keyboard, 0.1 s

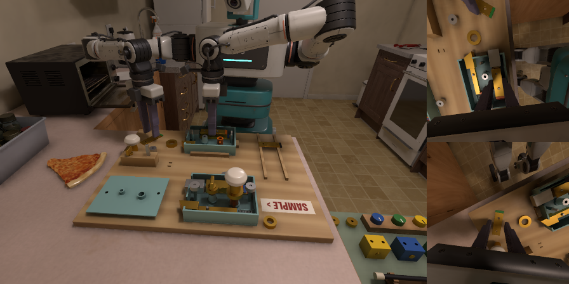R -213 380 672, 0 100 0, 78 0 -62, 37. L -3 372 672, 0 100 0, 8 0 100, 25. Base. Camera 1331, 0 53 85, 100 0 0

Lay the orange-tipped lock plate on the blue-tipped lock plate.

L> f4 x10
